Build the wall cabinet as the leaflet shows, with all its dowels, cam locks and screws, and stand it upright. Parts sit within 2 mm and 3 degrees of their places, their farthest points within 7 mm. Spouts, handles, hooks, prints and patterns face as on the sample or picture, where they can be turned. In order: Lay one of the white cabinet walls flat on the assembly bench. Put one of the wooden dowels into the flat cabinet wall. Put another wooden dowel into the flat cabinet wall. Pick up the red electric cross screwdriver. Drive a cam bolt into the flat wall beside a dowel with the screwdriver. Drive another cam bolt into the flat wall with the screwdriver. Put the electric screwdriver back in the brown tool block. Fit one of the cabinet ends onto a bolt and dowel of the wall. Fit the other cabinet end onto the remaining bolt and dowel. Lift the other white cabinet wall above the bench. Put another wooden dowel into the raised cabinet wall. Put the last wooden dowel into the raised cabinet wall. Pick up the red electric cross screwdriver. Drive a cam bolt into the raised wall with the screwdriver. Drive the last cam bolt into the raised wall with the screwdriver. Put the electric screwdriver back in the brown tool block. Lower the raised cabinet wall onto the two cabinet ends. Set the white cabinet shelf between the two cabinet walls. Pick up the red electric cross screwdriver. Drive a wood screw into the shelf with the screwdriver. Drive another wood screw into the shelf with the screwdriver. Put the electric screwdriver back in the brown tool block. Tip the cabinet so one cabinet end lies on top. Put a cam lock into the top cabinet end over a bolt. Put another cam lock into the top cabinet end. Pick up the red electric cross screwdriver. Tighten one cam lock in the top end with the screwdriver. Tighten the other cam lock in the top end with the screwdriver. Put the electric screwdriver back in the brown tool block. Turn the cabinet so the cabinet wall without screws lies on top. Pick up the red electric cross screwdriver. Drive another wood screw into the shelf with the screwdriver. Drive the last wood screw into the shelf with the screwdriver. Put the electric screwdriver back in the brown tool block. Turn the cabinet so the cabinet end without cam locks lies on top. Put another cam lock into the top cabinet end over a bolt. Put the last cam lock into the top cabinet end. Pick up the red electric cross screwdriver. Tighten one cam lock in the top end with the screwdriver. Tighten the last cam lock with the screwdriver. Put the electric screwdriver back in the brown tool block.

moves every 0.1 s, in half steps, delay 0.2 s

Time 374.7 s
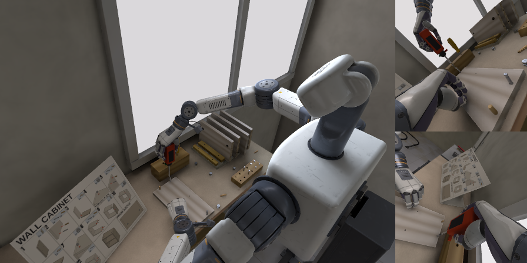C539 R478709460498600499415497448036t512523624i521573625m505575625r487569621l472571609e576640483 L492749418490590542521543412001t515461624i524444625m506444625r490459566l479461559e480686302

R497498500500524500500e492464499
hold
hold
R498500501
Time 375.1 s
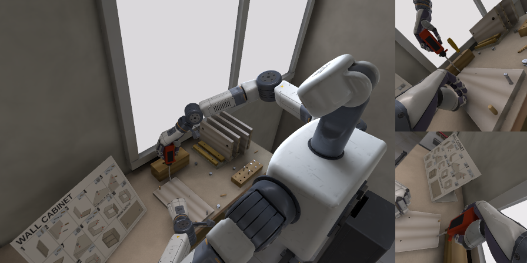C539 R478709460497600499405497470036t512523624i521573625m504575625r487569621l472571609e576632484 L492749418490590542521543412002t515461624i524444625m506444625r490459566l479461559e480686302

hold
R500498503 Lt499518504
R500496503
R501496504500492500500
R500498503500478500500
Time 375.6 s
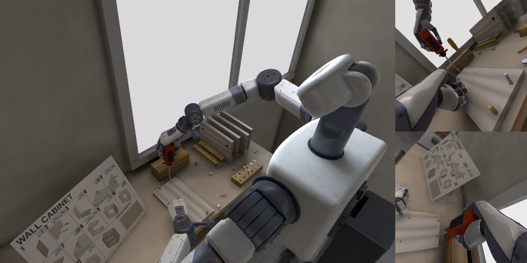C539 R478709460497600499404497471036t512523624i521573625m504575625r487569621l472571609e576631484 L492749418490590542521543412001t515461624i524444625m506444625r490459566l479461559e480686302

R499500506499466498500
R498500504499460498500 Lt498519503
R497500503500460500500
R497500500500458500500
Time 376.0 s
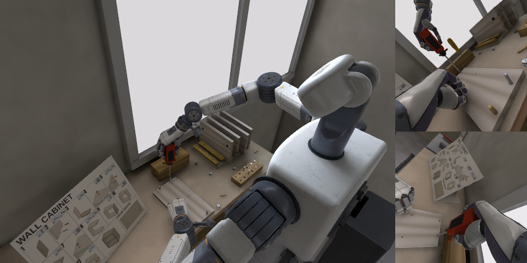C539 R478708461497600499409497459036t512523624i521573625m504575625r487569621l472571609e577636484 L492749418490590542521543412001t515460625i524444625m506444625r490459566l479461559e480685302

R497502500500466500500 Lt499519502
hold
R497504503500504500500e501494502
R498502501500524500500e512478511 Lt498519503
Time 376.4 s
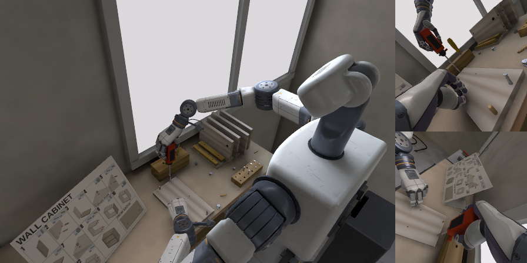C539 R478708461498600498423497436036t512523624i521573625m504575625r487569621l472571609e575643481 L492749418490590542521543412001t515460624i524444625m506444625r490459566l479461559e480685302

R500500500500536500500
R500498500500540500500
R498498501500540500500
R497500500499542498500
